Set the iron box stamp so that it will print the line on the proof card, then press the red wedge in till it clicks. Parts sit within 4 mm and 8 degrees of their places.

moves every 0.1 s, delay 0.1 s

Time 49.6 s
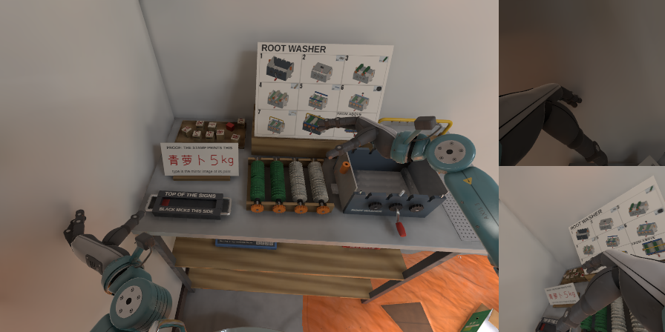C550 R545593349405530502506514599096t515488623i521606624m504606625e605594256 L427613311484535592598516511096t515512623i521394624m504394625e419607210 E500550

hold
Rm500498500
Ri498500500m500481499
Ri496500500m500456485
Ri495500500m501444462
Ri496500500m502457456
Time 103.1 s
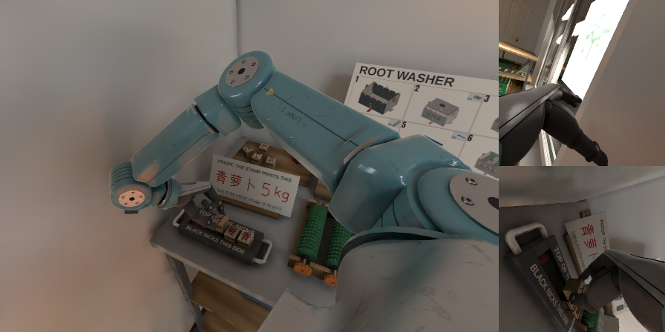C541 R480620338553581474544500590013t515527624i516567625m506545563e503540341 L397616217419535546554516583096t515512623i521394624m504394625e488607155 E450541

hold
hold
R500500499
R500502498501501500500
R501504498
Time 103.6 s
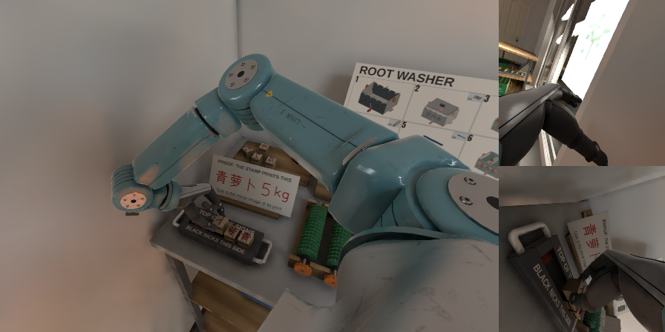C541 R480620338552581475544500590013t515527624i516567625m506545563e502540341 L397616217419535546554516583096t515512623i521394624m504394625e488607155 E450541

R501505499500501500500
R500506500
R500506500
R500506500
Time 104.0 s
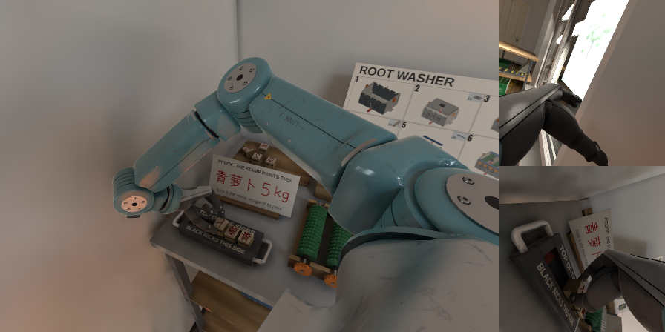C541 R481623338552581474545499589013t515527624i516567625m506545563e502542341 L397616217419535546554516583096t515512623i521394624m504394625e488607155 E450541

R501506500
R502504499
R504502498
R505501498
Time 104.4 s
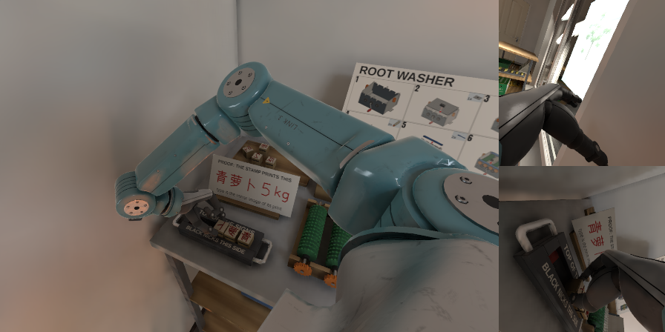C541 R481625337552581474545499589013t515527624i516567625m506545563e502543341 L397616217419535546554516583096t515512623i521394624m504394625e488607155 E450541

R505501498
hold
R501500499
hold
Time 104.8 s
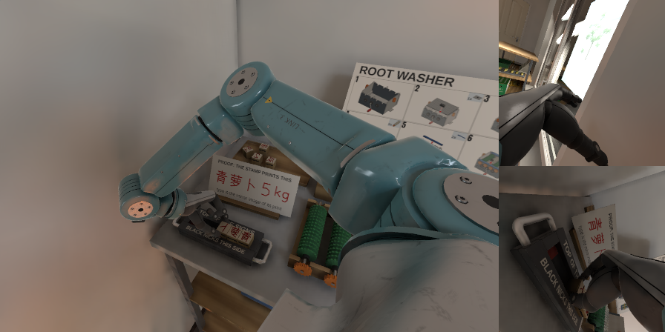C541 R483625337552581474545499589013t515527624i516567625m506545563e503543341 L397616217419535546554516583096t515512623i521394624m504394625e488607155 E450541

hold
Rt502517495
R500501500t501508498i501491498
Rt500499500i500501500
hold
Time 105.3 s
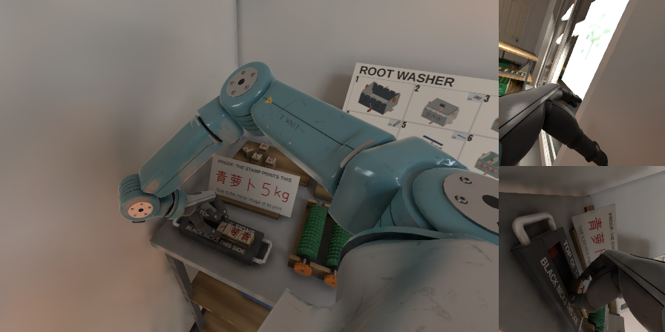C541 R483625337552581474545499589015t515526624i515567626m506545563e503543341 L397616217419535546554516583096t515512623i521394624m504394625e488607155 E450541

R500499500t500499500i500502500
Rt500498500i500502500
R500497500t500497500i500503500
R501491500t500491500i500508500m500499505
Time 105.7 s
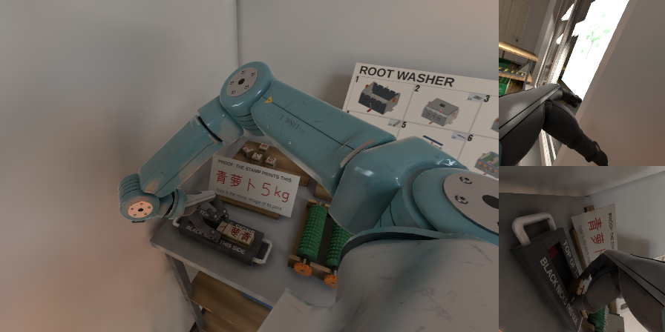C541 R483625337552581474545499589018t515525624i515570626m506545563e503543341 L397616217419535546554516583096t515512623i521394624m504394625e488607155 E450541

R501482501t500493500m500499506
R504472505m500500506e510478504
R510465511500500501500m500500506
R521461522501500502500m500500505
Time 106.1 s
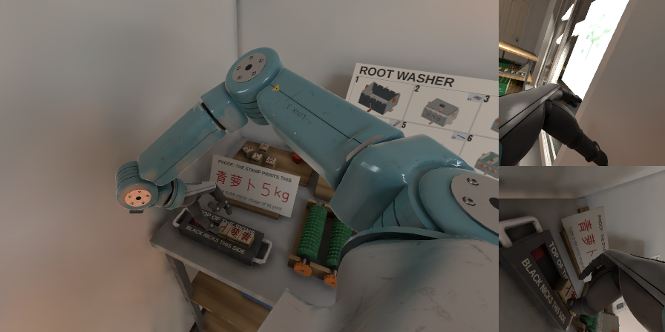C541 R484616338552582475545500589028t515518624i515577626m506544569e506538342 L397616217419535546554516583096t515512623i521394624m504394625e488608155 E450541

R532461532502500503500m500500504
R538465539502500503500
R541471543502500503500m500500501
R543477545502499503500e559490504
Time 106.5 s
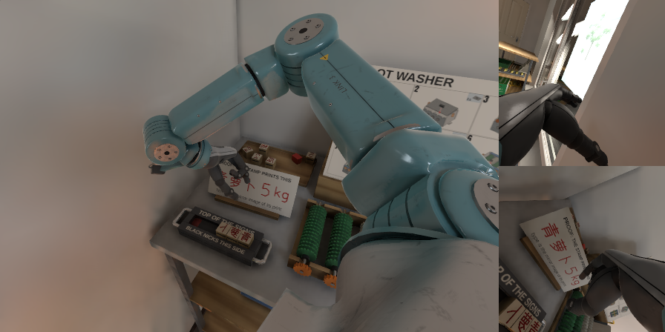C541 R497601352548585476545500589028t515517624i515577626m506544573e524528347 L397616217419535546554516583096t515512623i521394624m504394625e487607155 E450541

R544482546502499503500e557495500
R544487547502500503500m500500501e553502497
R545491548502500503500e549509495
R544495548502499503500e547516493
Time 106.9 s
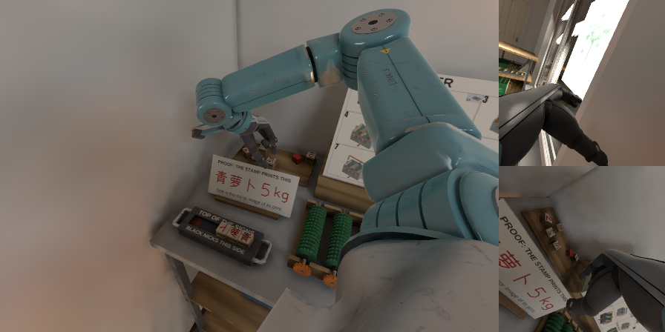C541 R515594372543588478545500589028t515517624i515577626m506544574e548526348 L397616217419535546554516583096t515512623i521394624m504394625e487607155 E450541

R545499548502499502500e540522493
R545505548e532524494
R544510549501500501500
R543518547
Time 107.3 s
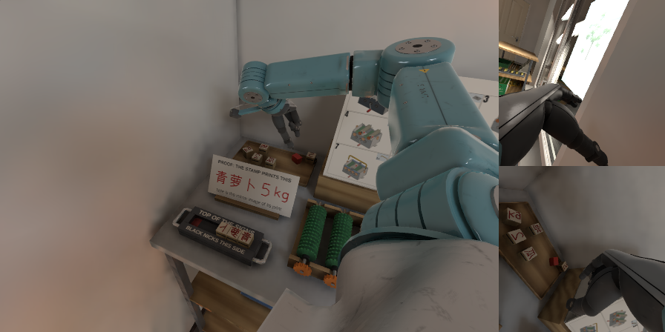C541 R534594392541589480544500590028t515517624i515577626m506544575e565534345 L397616217419535546554516583096t515512623i521394624m504394625e487607155 E450541

R540525545
R534534539e496514501
R527540531
R517541521
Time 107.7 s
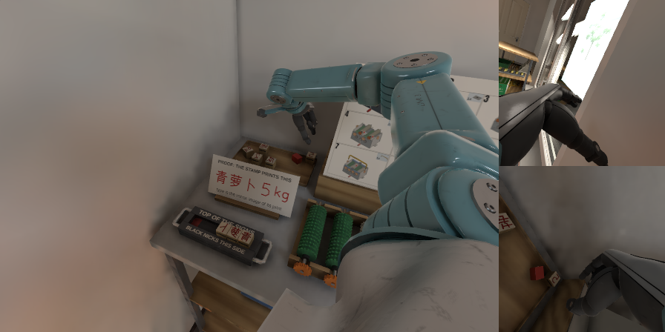C541 R551606409540589479544501590028t515517624i515577626m506544575e568539344 L397616217419535546554516583096t515512623i521394624m504394625e488607155 E450541

R509537513
R503530506
R501522503
R499512501
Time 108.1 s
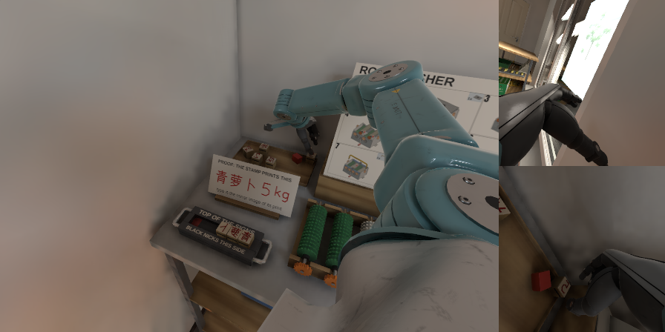C541 R555620414540589480544500590028t515517624i515577626m506544575e562543346 L397616217419535546554516583096t515512623i521394624m504394625e488607155 E450541

R499504500501500500500
hold
hold
R500509500t500502501i500497500
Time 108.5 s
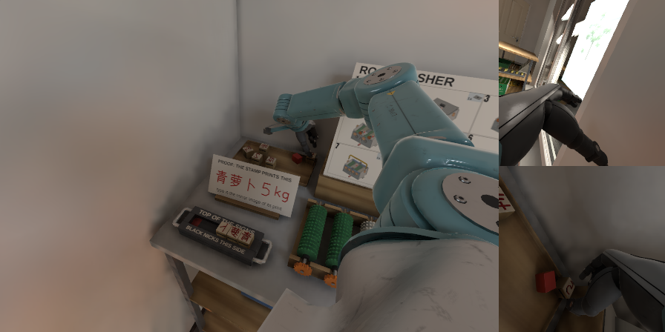C541 R555622414541589481544499590028t515517624i515577626m506544575e561545347 L397616217419535546554516583096t515512623i521394624m504394625e488607155 E450541

R499517500499500500500t500505501i500495500
R499517501t500505500i500494500
R499512501t500505500i500494500
R500507500t500505500i500494500
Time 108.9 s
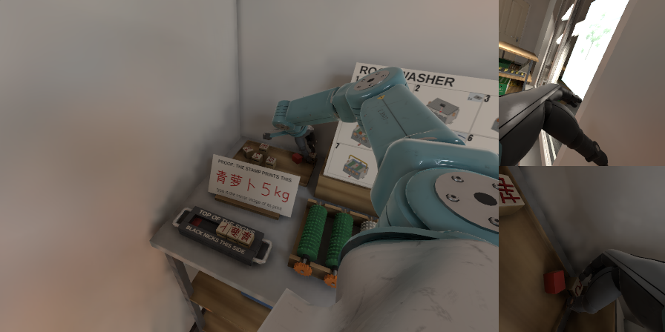C541 R554627414541589480544500590022t515521625i515572626m506544575e558547347 L397616217419535546554516583096t515512623i521394624m504394625e488607155 E450541

Rt500505500i500494500
Rt500505500i500494500
Rt500501500i500498500
Rt501508498i501492498m500500499
Rt501515496i502485495m500500497
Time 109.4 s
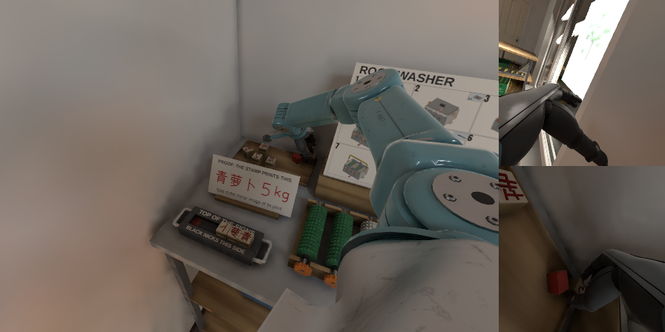C541 R554629414541589480544500590016t515525625i515567626m506544575e557548347 L397616217419535546554516583096t515512623i521394624m504394625e488607155 E450541

Rt502521494i503480493
Rm500500497
R500498500t502521494i503480494m500500497
R500491500m500500497
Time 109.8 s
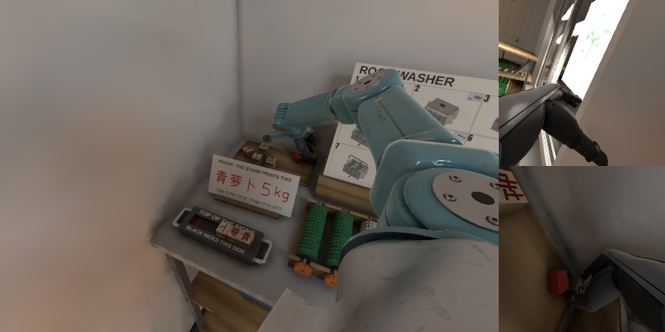C541 R554629414541589480544500590013t515526625i516565625m507544571e557548347 L397616217419535546554516583096t515512623i521394624m504394625e488607155 E450541

R499482499m500500497
R497472497501500499500
R493465493m500500497
R483460483500499500500
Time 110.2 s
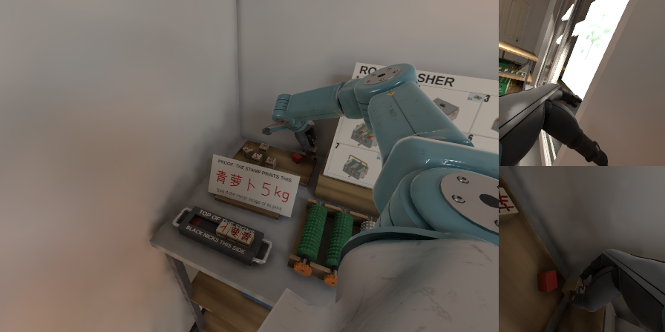C541 R553620413541589481544499590013t515526625i516565626m507544568e561545347 L397616217419535546554516583096t515512623i521394624m504394625e488607155 E450541

R473459474
R465462467m500500497
R461468463
R459474461
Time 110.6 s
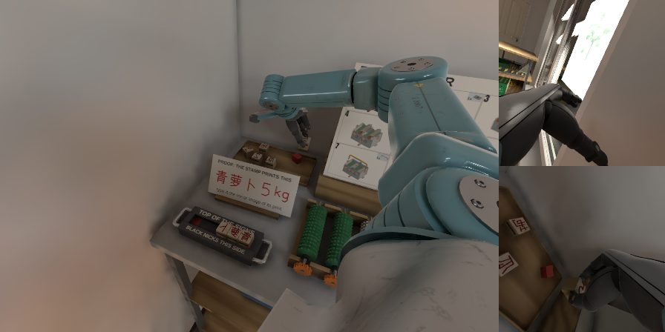C541 R540602400541590482543499590013t515526625i516565626m507544564e567540345 L397616217419535546554516583096t515512623i521394624m504394625e488607155 E450541

R457478459499500500500m500501498
R455481458
R455485458e473491508
R454489457e469489508
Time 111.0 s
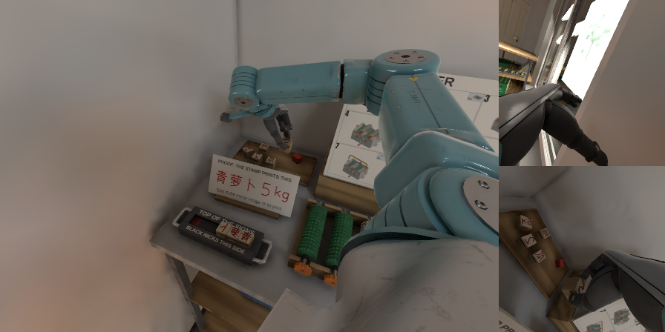C541 R522594383541590482542499591014t515526625i516565626m507545562e560537347 L397616217419535546554516583096t515512623i521394624m504394625e488607155 E450541

R453492456499500500500e461483508
R453496456e456480506
R454499457e453481503
R454505456e447479498 Le500498500
